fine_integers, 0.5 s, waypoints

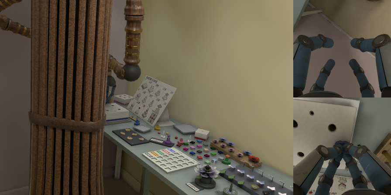R 488 -6 114, 0 0 -100, 99 12 0, 0, tips 0 -8 180, 9 1 180, 0 11 180, -9 1 180. L 456 424 202, 0 0 -100, -77 -64 0, 60, tips 0 40 179, 40 0 179, 0 -40 178, -39 0 179. Base. Camera -1518 -606 709, 96 15 -25, 18 -98 10
48753,-594,11428,-20868,-23465,21,0,0,-821,17977,863,140,17965,-8,1132,17951,-858,130,17967,45563,42351,20162,28449,-13308,-18,6024,0,4020,17901,3973,4,17879,-1,-3964,17850,-3932,3,17900,0,0,0

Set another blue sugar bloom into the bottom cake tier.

47324,-3904,14428,-20880,-23469,0,4419,0,-3990,18001,3696,19,17999,-12,3695,18018,-3648,6,18017,45621,42295,20223,28460,-13312,-38,6056,0,4012,17901,3942,4,17891,-1,-4024,17877,-4016,2,17889,2,22,1
